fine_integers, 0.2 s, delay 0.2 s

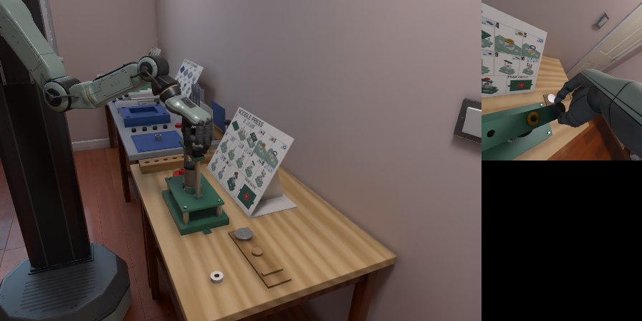R 504 525 1012, 4 -1 -100, 70 72 2, 6, tips 6 38 149, 33 74 151, 8 54 83, -14 51 74. Base. Camera 1431 277 1397, -84 36 -40, 38 93 3
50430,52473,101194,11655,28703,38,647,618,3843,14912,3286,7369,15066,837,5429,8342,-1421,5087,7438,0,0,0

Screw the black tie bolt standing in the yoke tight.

50380,52433,101205,11661,28687,7,22,2316,5014,14520,2333,6265,14611,835,5425,8348,-1420,5085,7404,-1,-1,-1
